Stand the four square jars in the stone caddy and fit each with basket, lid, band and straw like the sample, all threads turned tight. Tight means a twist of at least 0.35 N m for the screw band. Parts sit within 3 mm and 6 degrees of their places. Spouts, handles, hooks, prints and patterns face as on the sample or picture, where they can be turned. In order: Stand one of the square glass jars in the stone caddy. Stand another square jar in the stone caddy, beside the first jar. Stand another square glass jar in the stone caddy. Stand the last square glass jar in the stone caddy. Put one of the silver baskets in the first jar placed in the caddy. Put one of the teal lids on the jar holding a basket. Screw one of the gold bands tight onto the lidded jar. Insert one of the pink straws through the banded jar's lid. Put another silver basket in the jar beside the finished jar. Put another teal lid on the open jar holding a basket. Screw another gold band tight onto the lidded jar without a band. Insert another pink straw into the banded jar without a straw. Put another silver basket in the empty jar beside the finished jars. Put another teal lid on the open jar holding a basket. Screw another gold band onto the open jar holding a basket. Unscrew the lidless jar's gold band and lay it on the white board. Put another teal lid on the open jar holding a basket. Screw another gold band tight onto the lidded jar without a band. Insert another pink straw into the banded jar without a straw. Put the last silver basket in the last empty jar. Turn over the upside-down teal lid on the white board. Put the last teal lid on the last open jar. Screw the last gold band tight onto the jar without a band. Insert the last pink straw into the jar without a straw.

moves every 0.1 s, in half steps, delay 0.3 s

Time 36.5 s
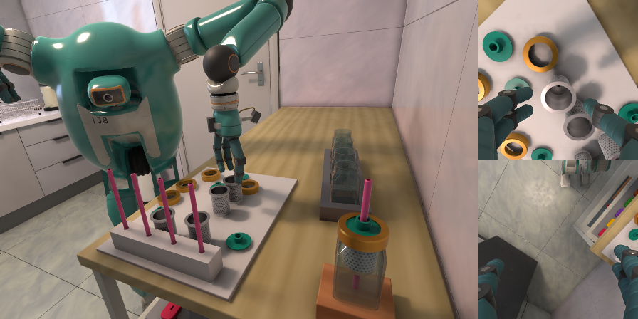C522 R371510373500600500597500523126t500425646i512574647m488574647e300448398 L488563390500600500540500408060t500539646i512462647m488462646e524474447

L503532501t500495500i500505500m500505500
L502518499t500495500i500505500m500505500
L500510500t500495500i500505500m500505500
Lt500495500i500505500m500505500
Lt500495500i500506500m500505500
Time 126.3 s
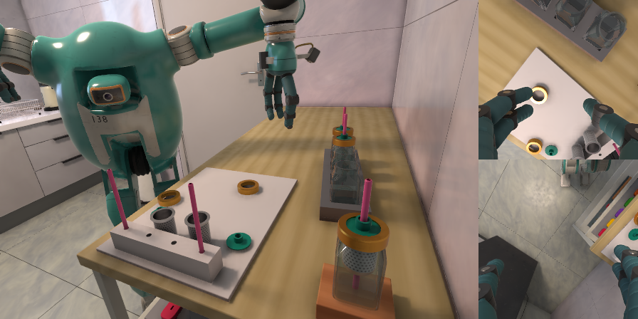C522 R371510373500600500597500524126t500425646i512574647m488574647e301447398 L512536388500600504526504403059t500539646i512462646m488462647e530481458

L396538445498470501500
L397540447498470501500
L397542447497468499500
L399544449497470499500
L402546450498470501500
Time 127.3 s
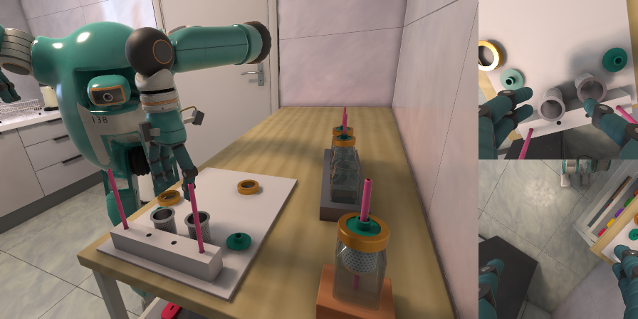C522 R371510373500600500597500524126t500425646i512574647m488574647e301447398 L459559360500600501572501430059t500539646i512462646m488462647e503498420

hold
hold
hold
L500518500t500495500i500505500m500505500
L500532500500498500500
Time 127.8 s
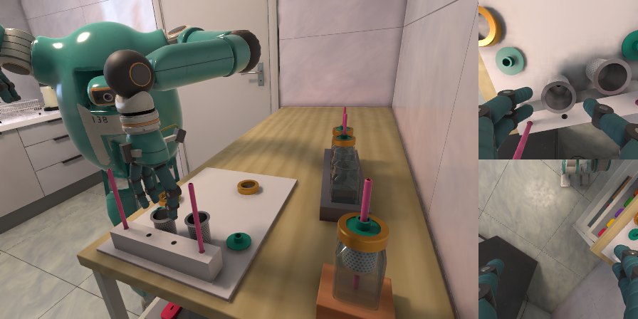C522 R371510373500600500597500524126t500425646i512574647m488574647e301447398 L455563358500600501574500433059t500539646i512462646m488462647e499500417

L500532500t500495500i500505500m500505500
L502518499t500495500i500505500m500505500
L500508500t500495500i500505500m500505500
L500502500t500495500i500505500m500505500
Lt500494500i500505500m500505500
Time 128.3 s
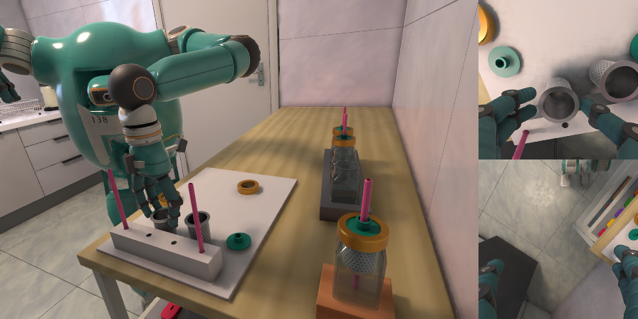C522 R371510373500600500597500524126t500425646i512574647m488574647e301447398 L455569358500600501575500434049t500533646i512467646m488468647e499503417

Lt500494500i500505500m500505500
Lt500494500i500505500m500505500
Lt500499500i500500501m500505500
Lt500497499i500502500m500502500
Lt500493498i500505499m500504499
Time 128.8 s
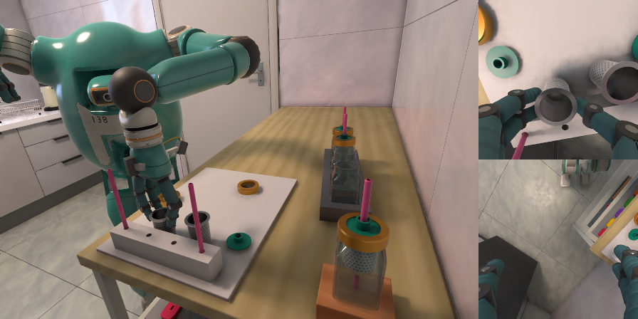C522 R371510373500600500597500524126t500425646i512574647m488574647e300447398 L455569358500600501575500434035t500526646i512474647m488474647e499503417

Lt500490497i500507498m500506498
hold
L500496500t500491497i500508498m500508498
L506478504
L515458514
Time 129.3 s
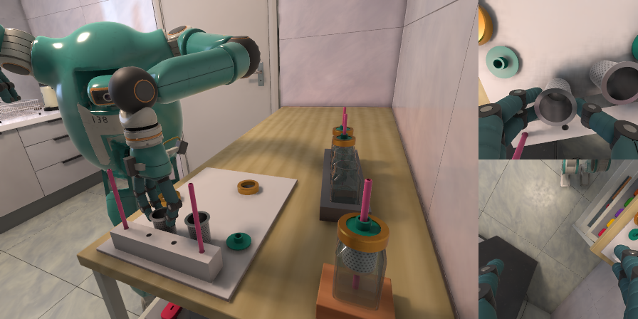C522 R371510373500600500597500524126t500425646i512574647m488574647e301447398 L455569358500600501575500434033t500524645i512474647m488475647e499503418

L538446534501502502500
L565444550e567460550
L587450560503504501500
L599460560
L608468555503502501500
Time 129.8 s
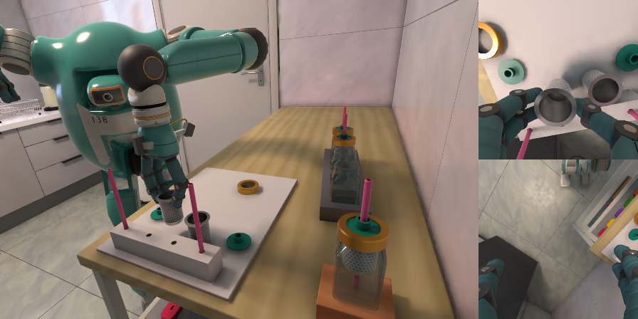C522 R371510373500600500597500524126t500425646i512574647m488574647e300448398 L463559365500600501574501433032t500524645i512474647m488475647e508497424

L614472547503502501500
L618472539503504501500
L621474534503504501500
L621474530
L622474526501502502500
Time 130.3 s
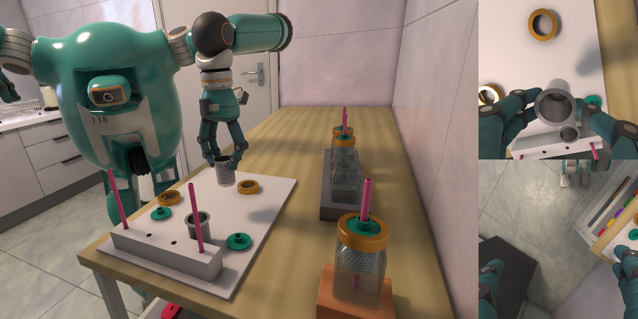C522 R371510373500600500597500524126t500425646i512574647m488574647e300448398 L492549379498600502572502431032t500524645i512474647m488475647e525489445

L623476523501504502500
L623478521502504499500
L623480523502504499500
L621482524
L611488525502502499500
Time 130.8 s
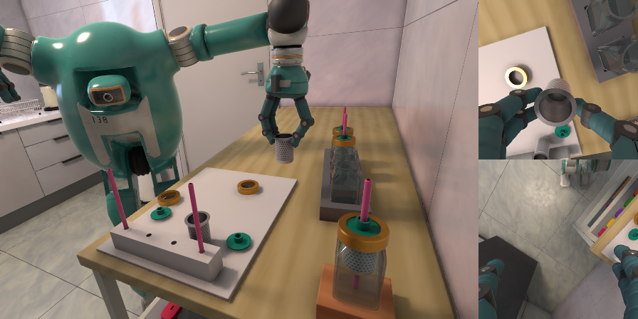C522 R371510373500600500597500524126t500425646i512574647m488574647e300448398 L525543386497600503570504429032t500524645i512474647m488475647e530485459

L596496523502502499500
L571506519
L547514514
L521512508
hold
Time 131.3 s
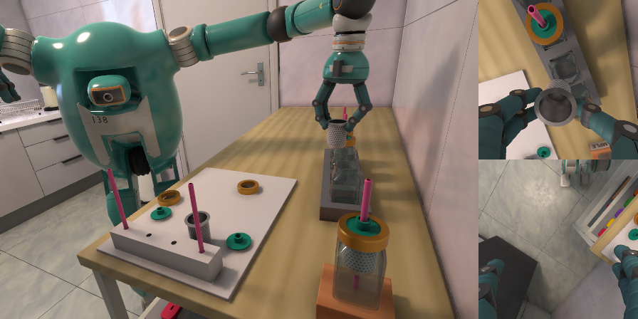C522 R371510373500600500597500524126t500425646i512574647m488574647e300448398 L552541392495600504568506427032t500524645i512474647m488475647e531485460

L500500500
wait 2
L499506498
L499510498502502499500
L500514500
L500514500
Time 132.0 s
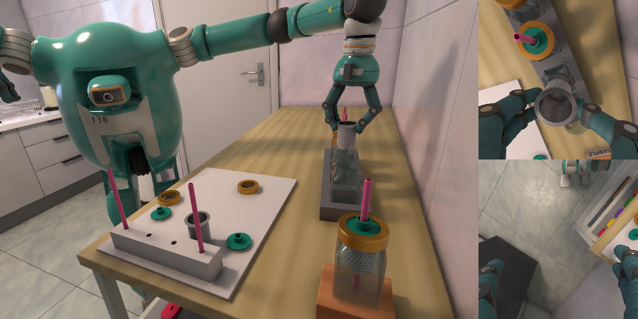C522 R371510373500600500597500524126t500425646i512574647m488574647e300448398 L555542393496600504568506427032t500524645i512474647m488475647e531486460

L500518500
L500522500
L500528500
L500532500e499504498
L500526500
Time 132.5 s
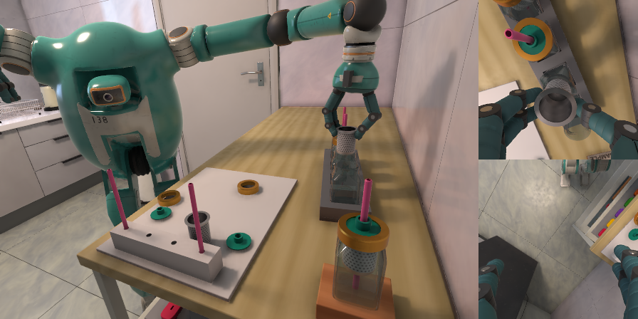C522 R371510373500600500597500524126t500425646i512574647m488574647e300448398 L555546393496600505568506427032t500524645i512474647m488475647e531488460

L500516500t500492498m500509497
L498514501
L500508500
hold
L500500500
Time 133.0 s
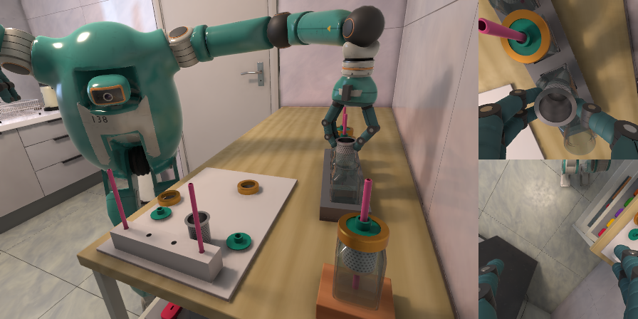C522 R371510373500600500597500524126t500425646i512574647m488574647e301447398 L555553393496600505568506427032t500524645i512475647m488475646e531489460

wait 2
L500502500t500496499i500503499m500504499
L500504500t500499500i500501500m500501500
L500506500t500501500i500498500m500499500
L500508500t500502500i500497500m500497500
Lt500504500i500496500m500496500
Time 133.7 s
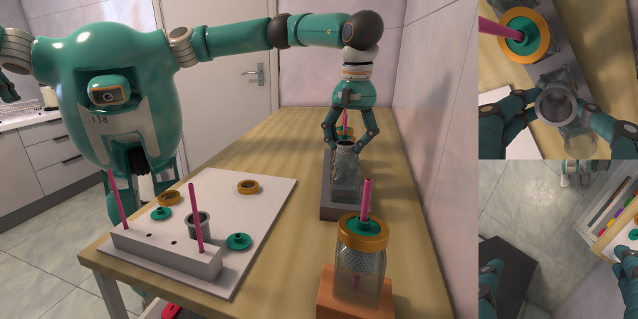C522 R371510373500600500597500524126t500425646i512574647m488574647e301447398 L555554393496600505568506427033t500525646i512474647m488475646e531489460

L498506501t500507499i500493500m500493500
L483492499500504500500t500506500i500492501m500492501
L461480496500512500500i500492501m500492501
L430480491497530499500i500499500m500498500
L401494488497548499500m500501500
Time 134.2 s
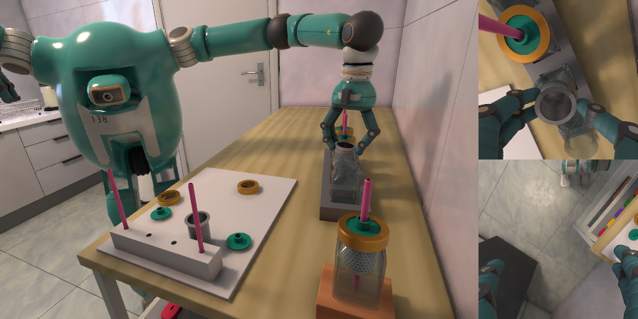C522 R371510373500600500597500524126t500425646i512574647m488574647e301447398 L553554393496600505567507426046t500532645i512469646m488469646e531489460

L386508485500560500500
L379516485500566500500
L377522483498566501500i500501500
L376522486498566501500
L376524486499566503500
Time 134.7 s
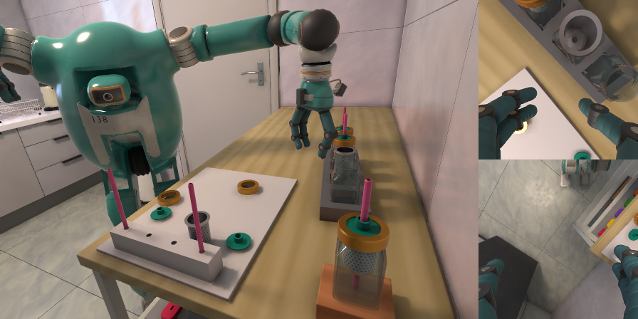C522 R371510373500600500597500524126t500425646i512574647m488574647e301447398 L528553390500600505528505404049t500533646i512467646m488467647e531488461

L377526485499566503500
L379526485499566503500e479520448
L377526485499566503500e473520442
L377526485498566501500
L379526485498566501500
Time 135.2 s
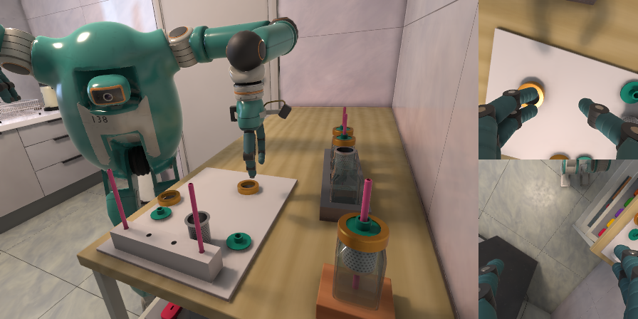C522 R371510373500600500597500524126t500425646i512574647m488574647e301447398 L495560386501600503467503406049t500533646i512468646m488468647e527493450

L379528485499566503500
L382530486499564503500
L391528487499560503500
L406528489501550502500
L430526491501534502500
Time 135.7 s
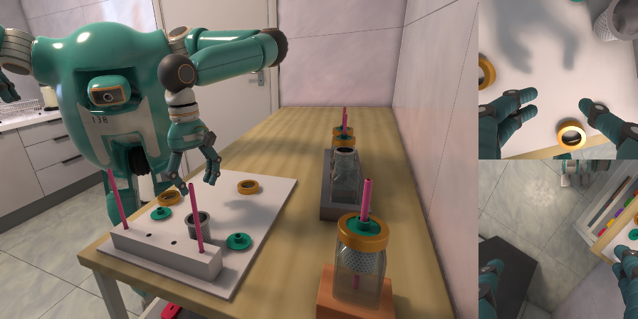C522 R371510373500600500597500524126t500425646i512574647m488574647e301448398 L462567381501600501418502443048t500533646i512468646m488468647e515501432

L452522495499520503500
L476512497498510501500
hold
hold
hold
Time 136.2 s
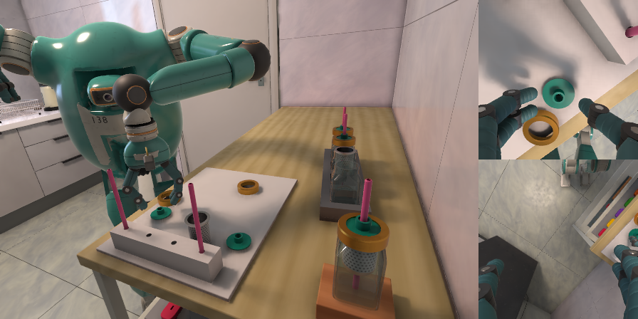C522 R371510373500600500597500524126t500425646i512574647m488574647e301448398 L445573379501600500405501469048t500533646i512468646m488468647e505506423

L500506500t500495500i500505500m500505500
L502512499
L502512499t500495500i500505500m500505500
L500508500t500495500i500505500m500505500
L500508500t500495500i500505500m500505500
L500508500t500495500i500505500m500505500
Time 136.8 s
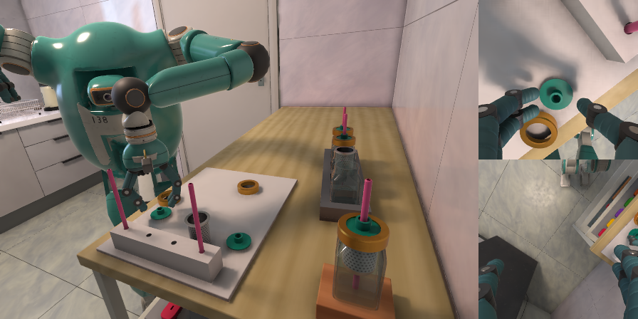C522 R371510373500600500597500524126t500425646i512574647m488574647e300448398 L446575379501600500405501469041t500529646i512472646m488471647e505507423

L500506500t500495500i500505500m500505500
L500506500t500495500i500505500m500505500
L500506500t500495500i500505500m500505500
L500504500t500495500i500505500m500505500
L500502500t500495500i500505500m500505500
